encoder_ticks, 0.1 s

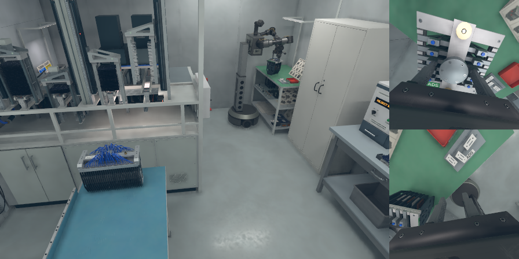R joints 105 28 -111 130 -71 0 43, 411 -188 289, 3 1 -100, -53 -84 -3, 40. L joints 107 11 -119 108 -61 9 36, 474 95 274, 0 0 -100, 51 -86 0, 84. Torso joints 944. Base. Camera -1268 -3736 1252, 8 86 -51, 99 -10 -1
3246,2366,784,3532,1245,2044,2533,40,3268,2169,695,3278,1359,2147,2460,84,944,0,0,2048

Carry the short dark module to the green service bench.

3246,2366,784,3532,1245,2044,2533,40,3268,2168,695,3277,1359,2147,2460,44,943,0,0,2048
